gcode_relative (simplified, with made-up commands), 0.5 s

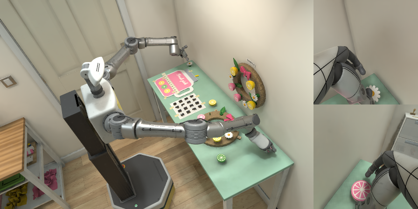R 808 -520 42, 43 5 -90, 10 -99 0, 41, tips 12 12 134, 16 90 135, 7 47 80, -11 43 71. L 815 481 90, 46 -11 -88, -24 -97 0, 21, tips 15 -24 122, 17 -77 123, 7 -47 80, -11 -43 71. Base. Camera 155 -1113 1301, 13 71 -70, 90 -37 -21

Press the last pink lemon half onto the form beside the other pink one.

T1 G91 G1 X3.3 Y0.0 Z-11.9 A-0.5 B0.1 C0.0 S15.6
T1 M100 (thumb) 2.3 10.7 0.0
T1 M100 (index) 0.0 -15.9 0.0
